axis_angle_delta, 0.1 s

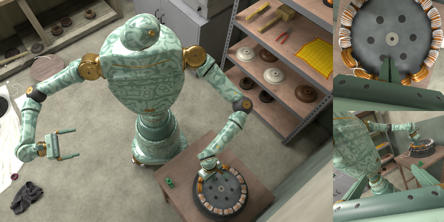R 351 -345 320, -22 96 -18, 97 20 -13, 110. L 521 295 121, 22 18 -96, 56 -83 -3, 2. Base. Camera 809 108 1380, -48 -1 -88, 6 100 -5

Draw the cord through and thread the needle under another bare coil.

right position: 0.0 0.0 0.0
left position: 2.0 1.3 0.1; rotation: 0.28 -0.95 0.13 0.1; gripper: 0.0
base: 0.0 0.0 0.0
